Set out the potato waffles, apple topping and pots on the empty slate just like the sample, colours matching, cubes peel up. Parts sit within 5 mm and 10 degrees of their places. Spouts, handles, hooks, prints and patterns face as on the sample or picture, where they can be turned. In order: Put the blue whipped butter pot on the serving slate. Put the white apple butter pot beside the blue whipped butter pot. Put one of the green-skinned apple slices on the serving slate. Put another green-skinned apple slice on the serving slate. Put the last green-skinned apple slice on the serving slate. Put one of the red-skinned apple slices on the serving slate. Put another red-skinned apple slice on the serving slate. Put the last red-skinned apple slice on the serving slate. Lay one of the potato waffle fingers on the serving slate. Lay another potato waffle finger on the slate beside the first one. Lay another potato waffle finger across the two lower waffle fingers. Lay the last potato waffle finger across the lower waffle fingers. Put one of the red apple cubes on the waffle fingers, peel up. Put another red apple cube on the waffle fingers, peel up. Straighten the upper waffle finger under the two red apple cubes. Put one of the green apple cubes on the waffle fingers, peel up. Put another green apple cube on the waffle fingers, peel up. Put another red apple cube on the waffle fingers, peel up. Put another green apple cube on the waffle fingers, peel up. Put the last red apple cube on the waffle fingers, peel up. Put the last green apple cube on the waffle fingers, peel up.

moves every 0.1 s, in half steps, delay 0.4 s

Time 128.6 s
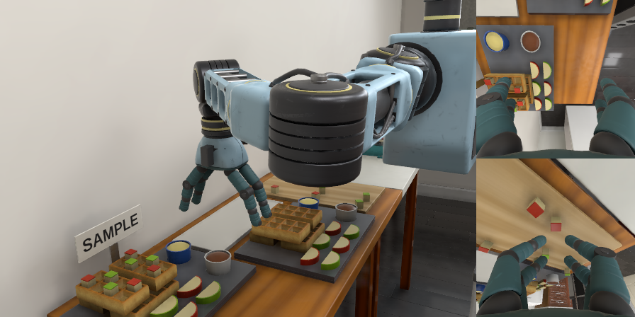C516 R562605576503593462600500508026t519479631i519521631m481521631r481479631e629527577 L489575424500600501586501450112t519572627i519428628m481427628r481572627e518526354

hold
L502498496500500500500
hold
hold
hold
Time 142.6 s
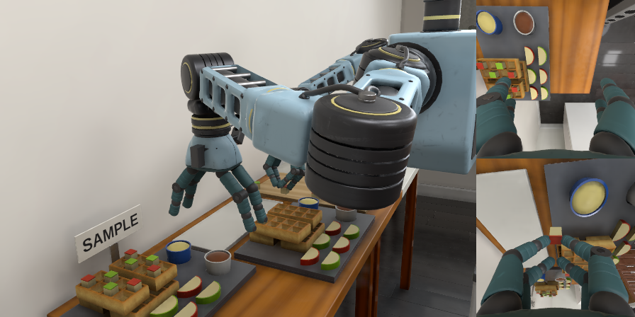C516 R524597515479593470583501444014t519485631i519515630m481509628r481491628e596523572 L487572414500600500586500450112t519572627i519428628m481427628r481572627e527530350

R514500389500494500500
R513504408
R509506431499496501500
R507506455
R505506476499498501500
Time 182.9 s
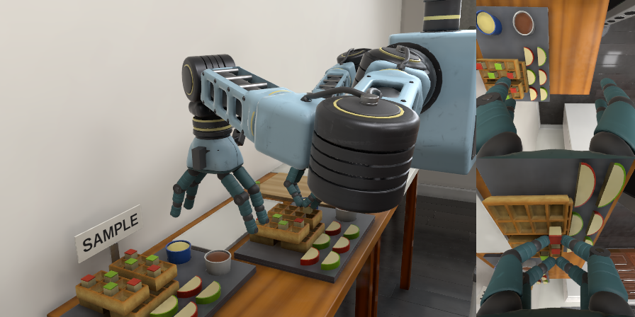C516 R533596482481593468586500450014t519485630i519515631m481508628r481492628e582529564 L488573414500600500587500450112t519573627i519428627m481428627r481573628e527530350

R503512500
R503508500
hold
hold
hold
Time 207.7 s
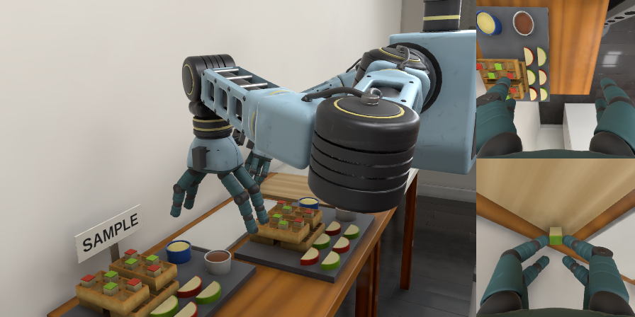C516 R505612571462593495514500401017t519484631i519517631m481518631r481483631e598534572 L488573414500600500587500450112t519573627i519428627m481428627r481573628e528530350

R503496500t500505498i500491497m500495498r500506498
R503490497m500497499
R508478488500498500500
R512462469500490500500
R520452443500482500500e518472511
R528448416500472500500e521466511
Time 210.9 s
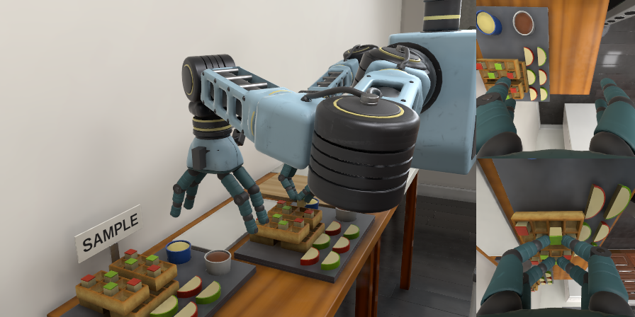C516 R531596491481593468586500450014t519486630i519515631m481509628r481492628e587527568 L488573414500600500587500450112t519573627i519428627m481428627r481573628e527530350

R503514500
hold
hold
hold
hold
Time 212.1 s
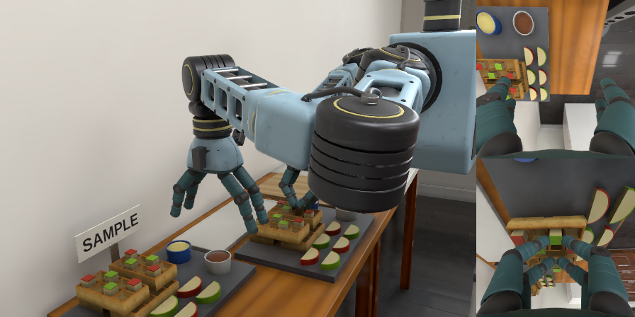C516 R531600491481593468585500448015t519485631i519516631m481509628r481492628e587529567 L488573414500600500587500450112t519573627i519428627m481428627r481573628e527530350

Rt500499501m500506502r500494502
R503496500m500505502r500495502
R503492500r500496501
R503480500m500502501
R504464502
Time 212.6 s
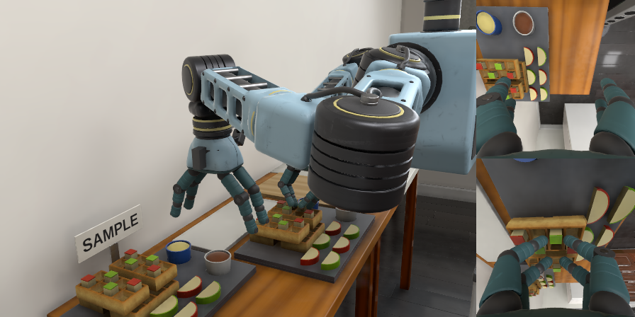C516 R531600491481593468585500448022t519481630i519519631m481514629r481486629e587529567 L488573414500600500587500450112t519573627i519428627m481428627r481573628e527530350

R503460500m500501500
R503466500
R503480500m500501500
hold
R501494501
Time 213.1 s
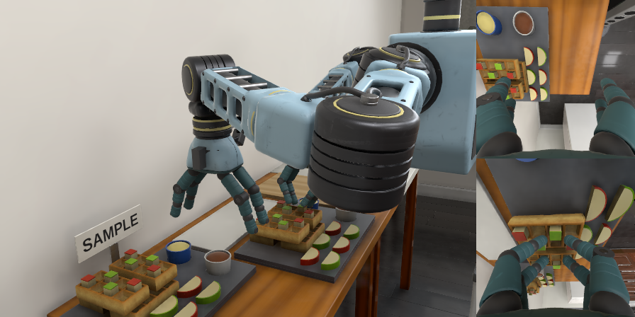C516 R531598491481593468585500448023t519480631i519520631m481519631r481481631e587528568 L488573414500600500587500450112t519573627i519428627m481428627r481573628e527530350

hold
hold
hold
R504496504t500494500i500506500m500506500r500494500
R508492512t500482500i500518500m500518500r500482500
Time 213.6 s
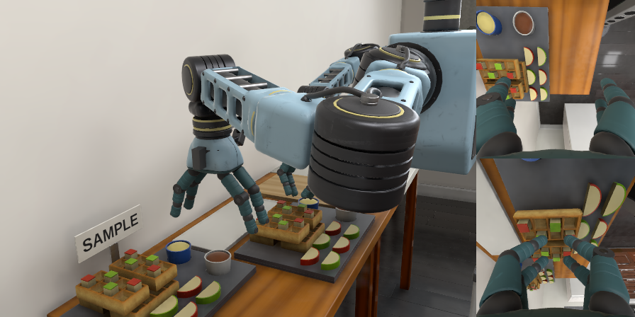C516 R532593491481593468585500448023t519480631i519520631m481520631r481481631e588526568 L488573414500600500587500450112t519573627i519428627m481428627r481573628e527530350

R519488532503500497500t500475500i500525500m500524500r500475500
R531486556506500495500m500520500
R544486585510500493500r500488500
R553486607512500492500e588476533
R558488618514500492500
R559490622514500492500
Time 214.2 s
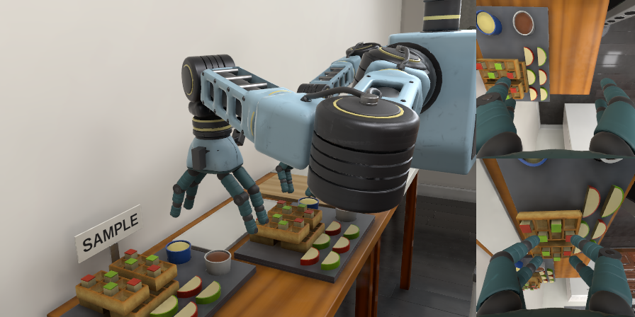C516 R532592493481593469585500448053t519465631i519534632m481534631r481467631e590525569 L488573414500600500587500450112t519573627i519428627m481428627r481573628e527530350

R562492622515500489500
R562494625515500489500
R564496624515500489500
R562496625516500491500
R562496625516500491500e585496492
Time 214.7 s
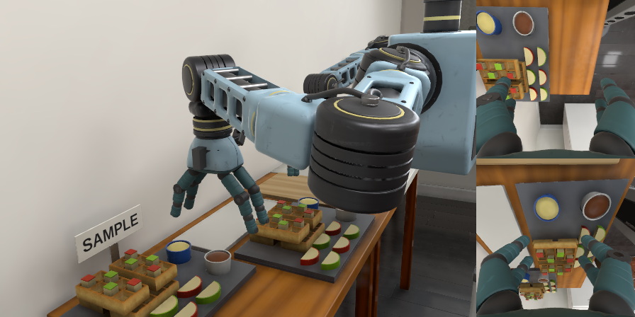C516 R542589515485596477585500447075t519454631i519545631m481545631r481455631e608521576 L488573414500600500587500450112t519573627i519428627m481428627r481573628e527530350

R561496624516500491500
R561496621515500489500
R558498618515500489500
R554500608515500489500
R548500595513500491500
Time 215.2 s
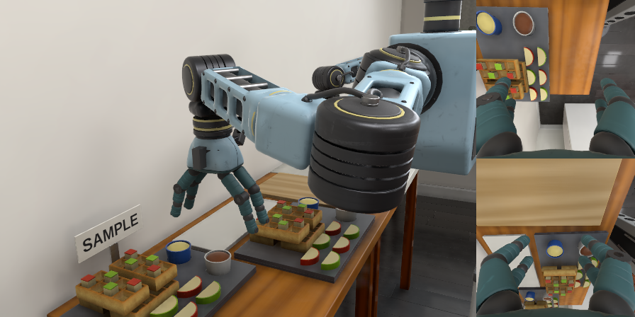C516 R555588542491599486585500447075t519454631i519546631m481545631r481455631e630521577 L488573414500600500587500450112t519573627i519428627m481428627r481573628e527530350

R539498573510500493500
R529498555509500495500
R519500535
R509500519
hold
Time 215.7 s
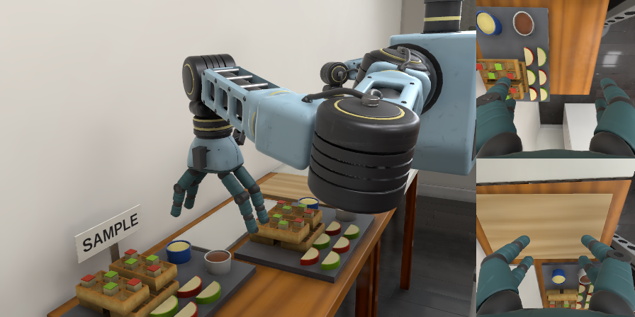C516 R566588567498600496585500447075t519454631i519546631m481545631r481455631e643522574 L488573414500600500587500450112t519573627i519428627m481428627r481573628e527531350

hold
R503500500
hold
hold
hold
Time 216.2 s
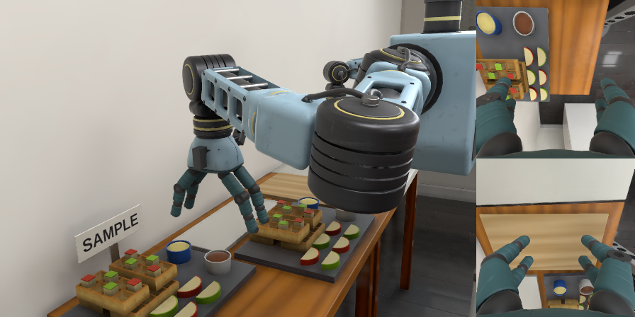C516 R570588575500600499585500447075t519454631i519546631m481545631r481455631e646523574 L488573414500600500587500450112t519573627i519428627m481428627r481573628e527531350

hold
R501498499
hold
hold
hold
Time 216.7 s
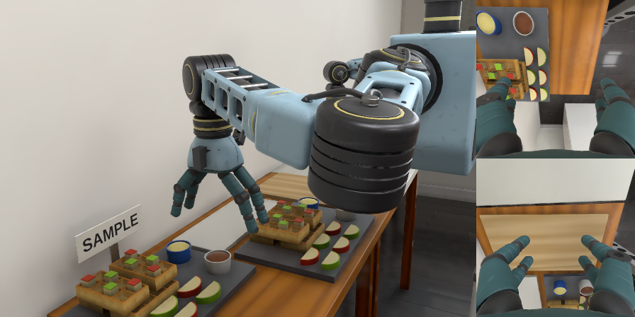C516 R570588575500600500585500447075t519454631i519546631m481545631r481455631e646523573 L488573414500600500587500450112t519573627i519428627m481428627r481573628e527531350

hold
hold
hold
hold
hold
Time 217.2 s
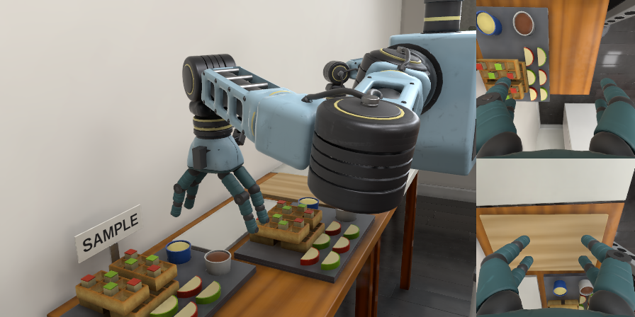C516 R570588575500600500585500447075t519454631i519546631m481545631r481455631e646523573 L488573414500600500587500450112t519573627i519428627m481428627r481573628e527531350

done
